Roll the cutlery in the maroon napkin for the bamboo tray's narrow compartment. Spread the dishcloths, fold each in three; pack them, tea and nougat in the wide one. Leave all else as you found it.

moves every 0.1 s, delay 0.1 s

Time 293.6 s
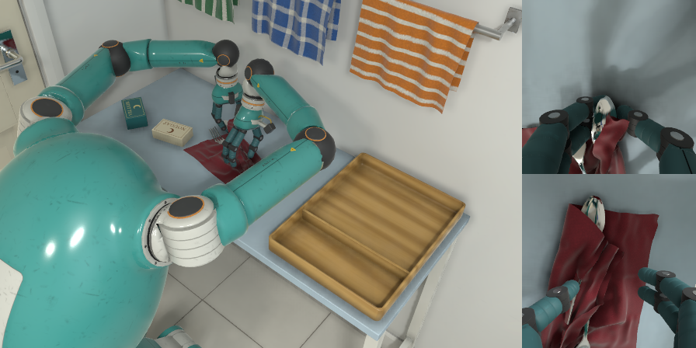C543 R485731519480595476438469428065t500458645i512540647m488540647e527679464 L475736560500600500593500537006t500517646i512493647m488495647e401683562

Lt500495498i500505498m500502498
Lt500492497i500507497m500504497
Lt500488496i500509497m500506497
Lt500482493i500514494m500510495
Lt500478489i500518491m500514493
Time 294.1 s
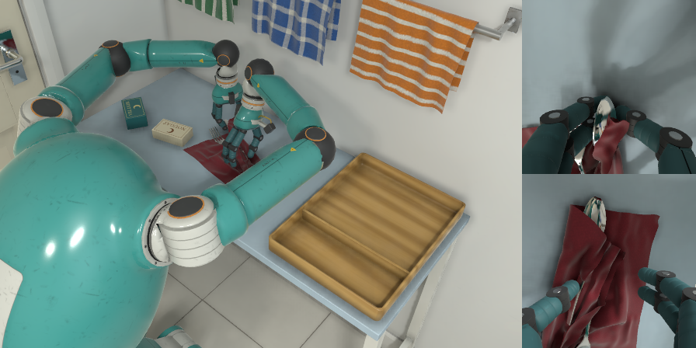C543 R485731519480595476438469428065t500458645i512540647m488540647e527678464 L475736560500600500593500537000t500514645i512494646m488499645e401683562

Lt500478489i500518491
Li500518491
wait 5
R501500502
R501500504
R501501504
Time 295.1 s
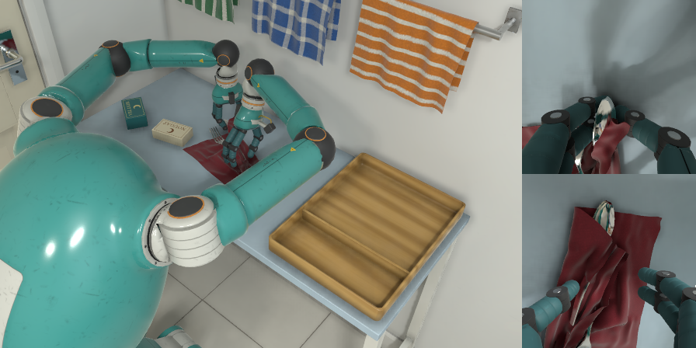C543 R485731520480595476438469428065t500458645i512540647m488540647e527679464 L475736560500600500593500537000t500513645i512495646m488500645e401683562

R501502503500499501500
R501502502
R501503501
R501503500
R500503500
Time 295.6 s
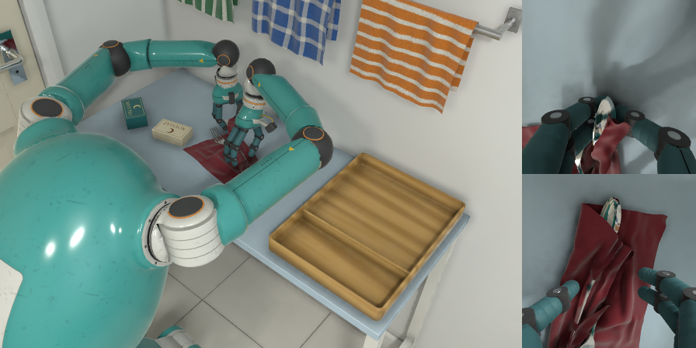C543 R486732521480595476439469427065t500458645i512540647m488540647e526679465 L475736560500600500593500537000t500513645i512495646m488500645e401683562

hold
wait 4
R500501500
R500503499
R499504499
R499505499
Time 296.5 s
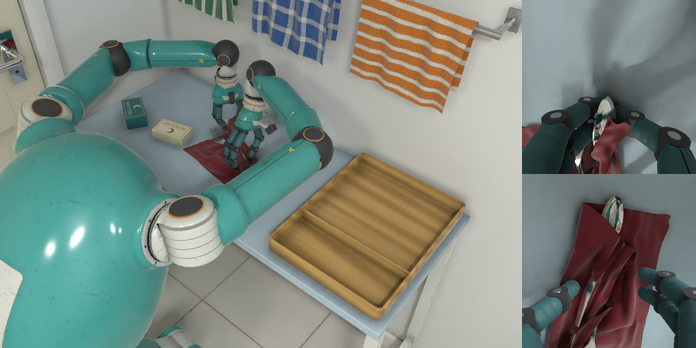C543 R486733521480595477439469427065t500458645i512540647m488540647e526680465 L475736560500600500593500537000t500513645i512495646m488500645e401683562

R499505499500500500500
hold
Rt500498501
R499505499
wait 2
Rt500497501 L500500500
hold
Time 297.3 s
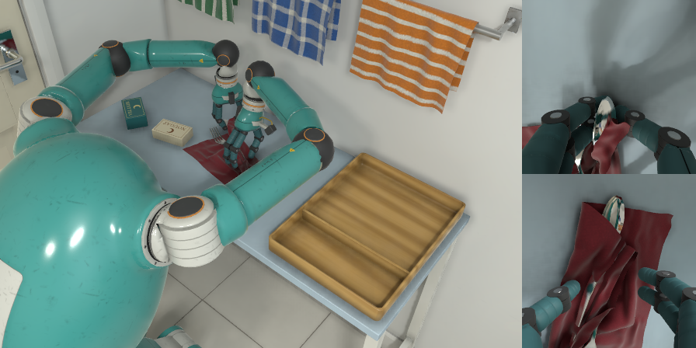C543 R486733521481596478438471427064t500459645i512540647m488540647e526680465 L475736560500600500593500537000t500513645i512495646m488500645e401683562

L500499501
L499499503
Rt500497501 L499498505
Rt500496501 L498498505
L498497505
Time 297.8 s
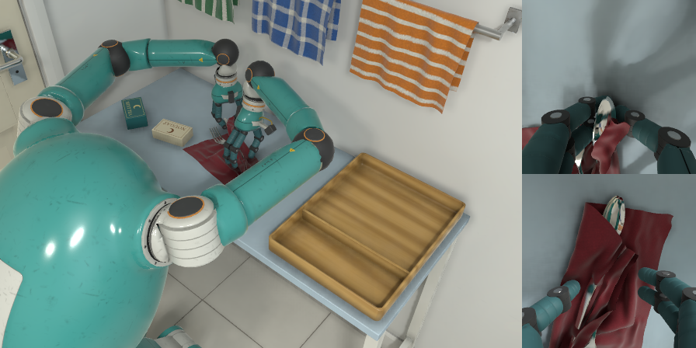C543 R486733521481596478438471427065t500459646i512540647m488540647e526680465 L475736561500600500593500537000t500513645i512496646m488500645e401683562

L499498505
L499498505
L498498505
L498498505
Rt500496500 L499499505
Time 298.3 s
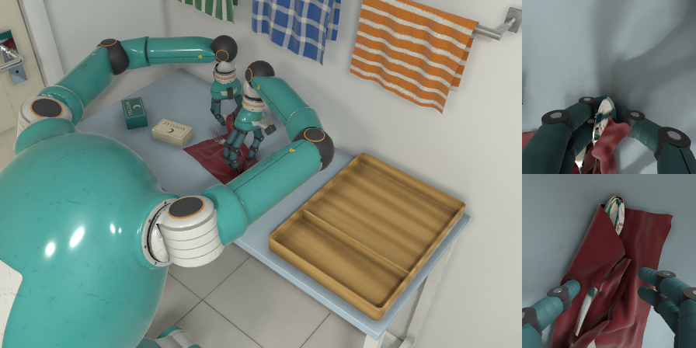C543 R486733521481596478438471427065t500459646i512540647m488540647e526679465 L474735563500600500593500537000t500513645i512496646m488500645e400682562

L499500505
L498500505
L498500506
Rt500495501 L498500506
L498501506
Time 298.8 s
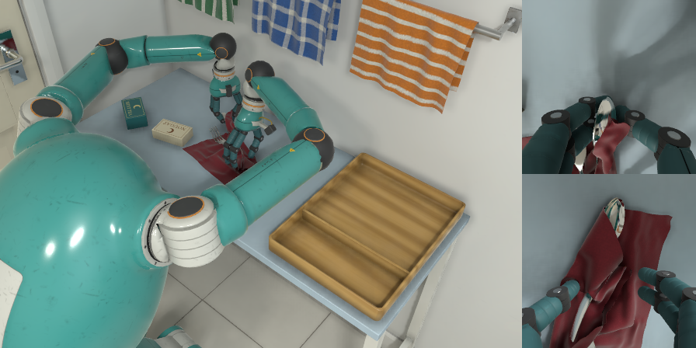C543 R486733521481596478438471427065t500458645i512540647m488540647e526680465 L473734566500600500593500537000t500513645i512496646m488500645e399682562

L498501506
L498500506
L497500506
R501506498 L497500507
Rt500497500 L497500507
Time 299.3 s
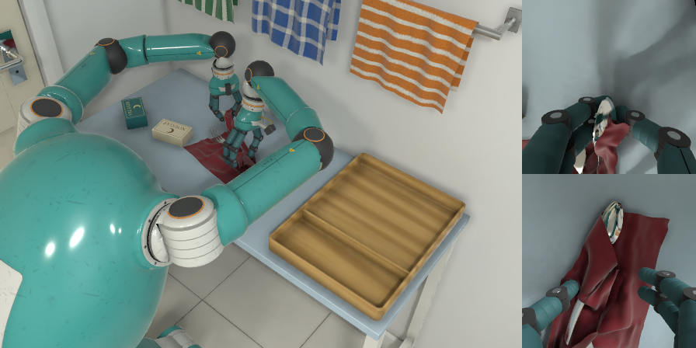C543 R485733521480596478439471426066t500457646i512540647m488540647e526680465 L472734568500600500593500537000t500513645i512495646m488500645e398682562

L497500507
L497500508
Rt500498500 L498500507
L497500507
Rt500499501 L497500507
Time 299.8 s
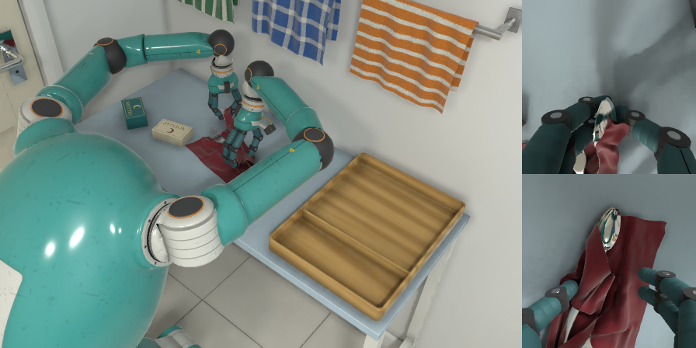C543 R485733521480596478439471426067t500456645i512540647m488540647e526680465 L472734570500600500593500537000t500513645i512495646m488501645e398682562

hold
hold
Rt500499501
hold
Rt500500501
Rt500500501
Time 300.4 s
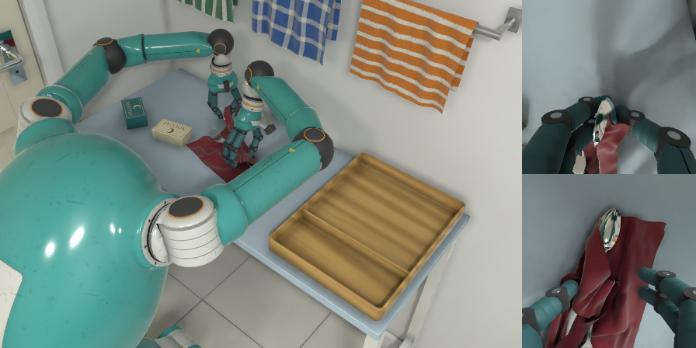C543 R485733522480596479439471426066t500457646i512540647m488540647e526680465 L471734571500600500593500537000t500513645i512495646m488501645e398682563

Rt500501500
Rt500500499
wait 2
Rt500500501
R501506497
R501507497t500501501
R501508497
R501509497t500501501
hold
R500509496
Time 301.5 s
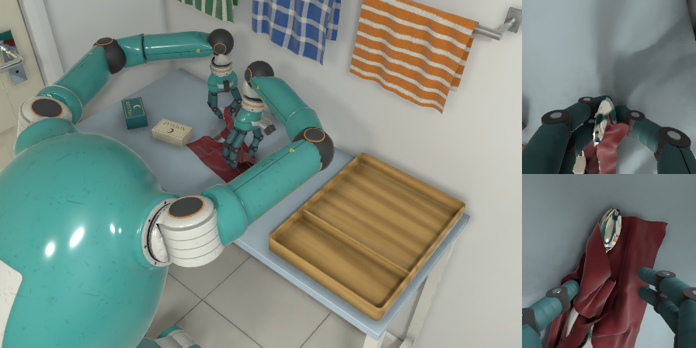C543 R485733522481596479439472426066t500458645i512540647m488540647e526680465 L471734571500600500593500537000t500513645i512495646m488501645e398682563

hold
hold
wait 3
L498500504
L498500505
L498500506
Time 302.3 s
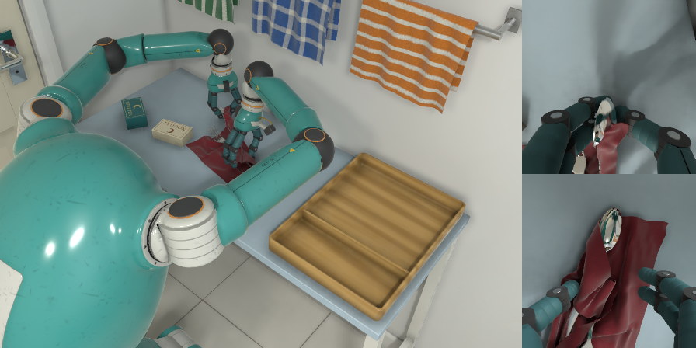C543 R485733522481596480439472426066t500458645i512540647m488540647e526680465 L471734571500600500593500537000t500513645i512495646m488501645e397682563

L497500506
L497500507
L497500507
L497500507
L497500508
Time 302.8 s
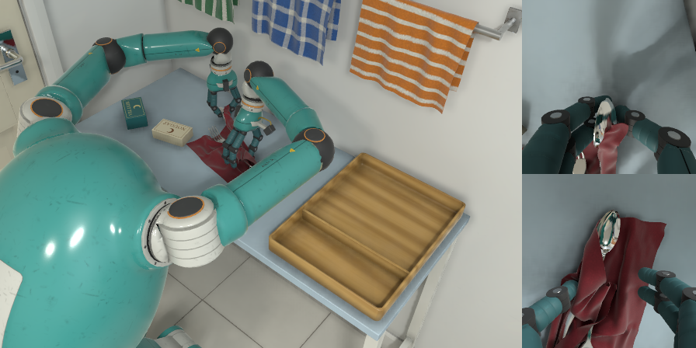C543 R485733522481596480439472426066t500458645i512540647m488540647e526680465 L471734572500600499593500537000t500513645i512495646m488501645e397682563

Rt500501501 L496500509
L496500509
L496500508
L500500500500500500500
hold
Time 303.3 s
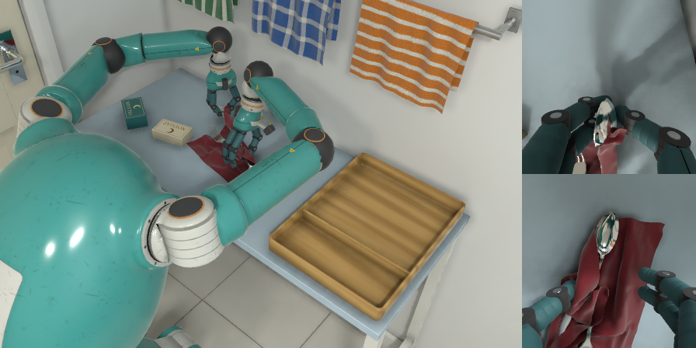C543 R485733522481596480439472426066t500457646i512540647m488540647e526680465 L470734574500600499593500536000t500513645i512495646m488501644e397682563

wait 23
Rt500502501
hold
hold
hold
Rt500501500
hold
hold
hold
hold
hold
hold
hold
hold
hold
hold
hold
hold
hold
Rt500501501
hold
hold
hold
hold
hold
hold
Rt500502501
hold
hold
hold
hold
hold
L499500503
L498500504
Rt500501501 L498500505
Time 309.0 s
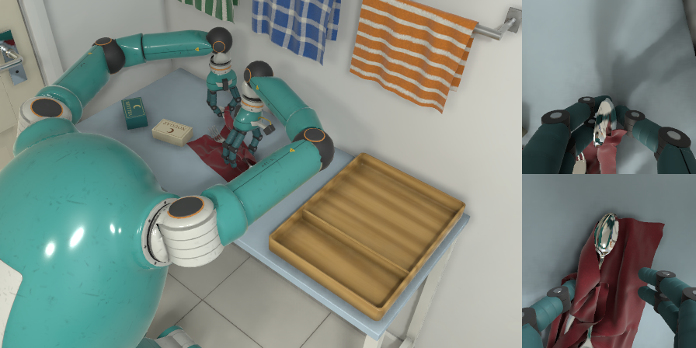C543 R485733522481596480439472426065t500458646i512540647m488540647e526680465 L471734573500600499593500536000t500513645i512495646m488501645e397682563

L498500506
L497500507
L497500507501499501500
L497500507
L497500508501500500500
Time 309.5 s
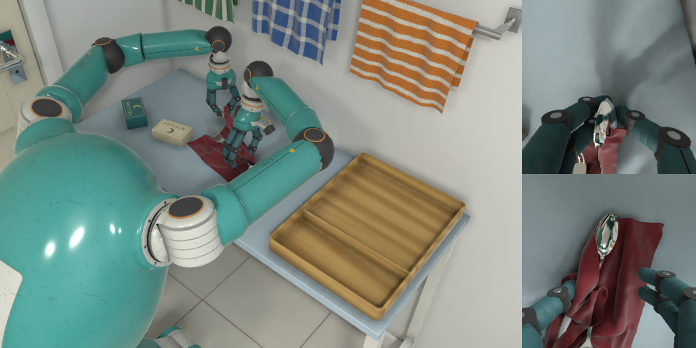C543 R485733522481596480439472426066t500458646i512540647m488540647e526680465 L470734574500600499593500537000t500513645i512495646m488501644e397682563

Rt500502500 L496500508
L496500508
L496500509
L496500510
L500500500500500500500
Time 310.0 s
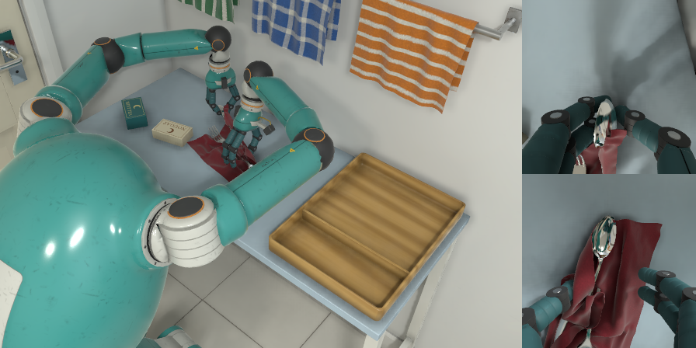C543 R485733522481596480440472425066t500457645i512540647m488540647e526680465 L470734575501600499593500536000t500513645i512495647m488501644e396682563

hold
hold
hold
hold
hold
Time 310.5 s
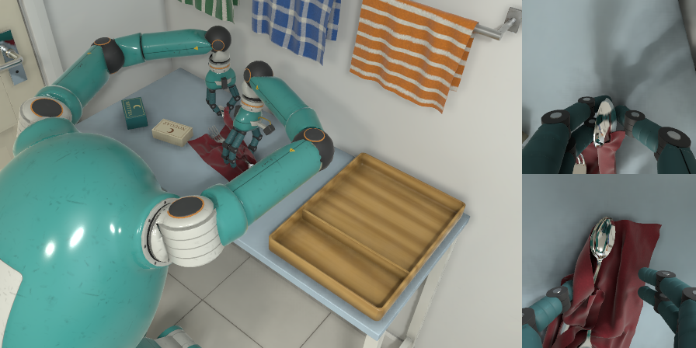C543 R485733522481596480439472425066t500458645i512540647m488540647e526680465 L470734575501600499593499536000t500513645i512495647m488501644e396682563

hold
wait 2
L499500503501499501500
Rt500502501 L498500504
L498500505
L497500506
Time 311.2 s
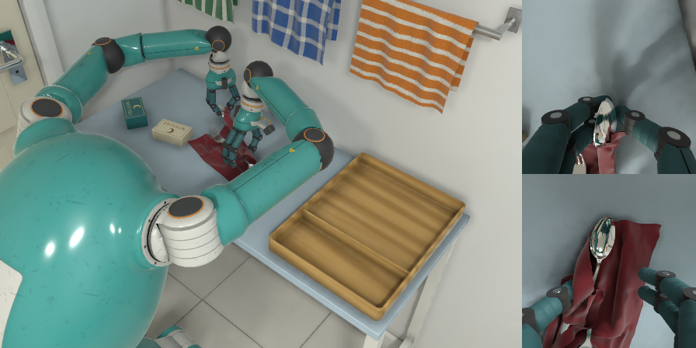C543 R485733522481596480439472425066t500458645i512540647m488540647e526680465 L470734575500600499593500537000t500513645i512495647m488501644e396682563

L497500507
L497500507
L497500507
L497500508
L496500508
